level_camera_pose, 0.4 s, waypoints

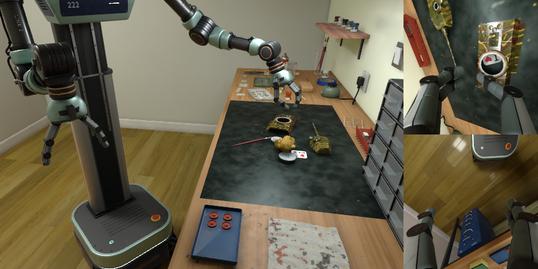R -333 366 648, 0 100 0, 76 0 65, 126, tips 0 -75 146, 12 74 147, -12 74 147. L 357 420 1092, 40 89 -24, -76 46 45, 21, tips 0 20 145, 12 -18 146, -12 -18 146. Camera 510, -1 45 89, 100 2 0
R417591412500600500576500565126t500500500i500500500m500500500 L589605523540589476424546545021t500500500i500500500m500500500

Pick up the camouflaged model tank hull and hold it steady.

L590608523540589476424547545021
